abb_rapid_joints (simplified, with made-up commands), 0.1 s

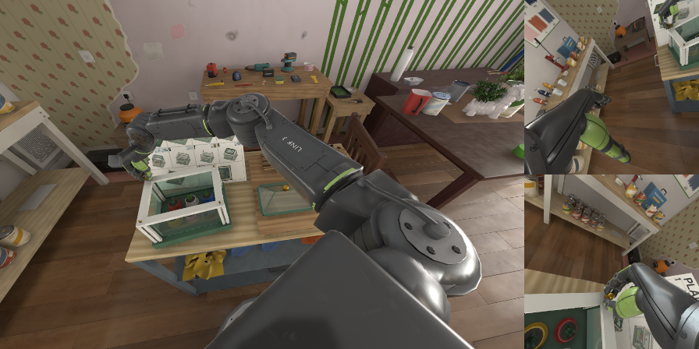R joints 93 8 -108 53 98 -43 9, 650 15 171, -2 -2 -100, 80 60 -3, 7, tips 15 36 124, 24 57 125, 6 58 125, -10 42 59, -22 40 54. L joints 69 124 -49 132 105 -63 15, 279 426 344, 0 0 -100, -100 0 0, 96, tips 15 12 123, 21 -106 124, 4 -106 125, -13 -107 122, -28 -104 102. Torso joints 457. Base. Head -39 48. Camera 84 -47 625, 53 -42 -74, -63 -78 0
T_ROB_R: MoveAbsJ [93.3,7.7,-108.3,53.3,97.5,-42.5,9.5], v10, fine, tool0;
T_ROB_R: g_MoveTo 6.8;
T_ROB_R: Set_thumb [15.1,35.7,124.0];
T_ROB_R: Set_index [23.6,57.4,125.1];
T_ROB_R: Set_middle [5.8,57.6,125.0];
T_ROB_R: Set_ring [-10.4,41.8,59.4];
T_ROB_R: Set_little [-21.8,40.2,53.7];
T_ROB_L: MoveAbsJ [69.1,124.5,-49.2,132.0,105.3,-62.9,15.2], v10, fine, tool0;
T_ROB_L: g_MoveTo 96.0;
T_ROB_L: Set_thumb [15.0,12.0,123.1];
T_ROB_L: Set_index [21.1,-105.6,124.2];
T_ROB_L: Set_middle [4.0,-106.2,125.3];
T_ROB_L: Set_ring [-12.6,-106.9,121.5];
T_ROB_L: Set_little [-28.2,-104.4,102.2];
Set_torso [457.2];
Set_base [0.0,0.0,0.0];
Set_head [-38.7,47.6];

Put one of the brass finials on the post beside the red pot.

T_ROB_R: MoveAbsJ [93.2,7.6,-108.3,53.2,97.5,-42.5,9.4], v10, fine, tool0;
T_ROB_R: g_MoveTo 5.3;
T_ROB_R: Set_thumb [15.2,34.7,124.0];
T_ROB_R: Set_index [23.6,56.4,125.1];
T_ROB_R: Set_middle [5.8,56.6,125.0];
T_ROB_R: Set_ring [-10.6,42.0,59.3];
T_ROB_R: Set_little [-21.4,40.2,53.5];
T_ROB_L: MoveAbsJ [69.1,124.4,-49.1,132.0,105.3,-62.9,15.2], v10, fine, tool0;
